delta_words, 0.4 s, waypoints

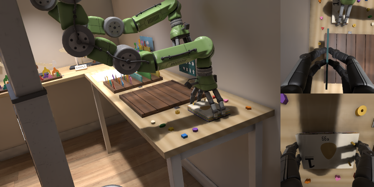R 207 453 964, -1 100 0, -39 0 92, 126, tips 19 -79 143, 18 81 142, -18 81 142, -18 -79 143. L 184 280 1238, 14 94 -32, -92 0 -39, 0, tips 18 8 146, 18 -7 147, -18 -7 146, -18 8 146. Base. Camera 454, -5 34 94, 99 16 0

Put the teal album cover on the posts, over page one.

R down 1 away 1t500498499i500501499m500502498r500498499 L up 32 near 10 tipnear 6 ccw 5 tipleft 5t500486493i500521489m500519491r500481490 B500500500
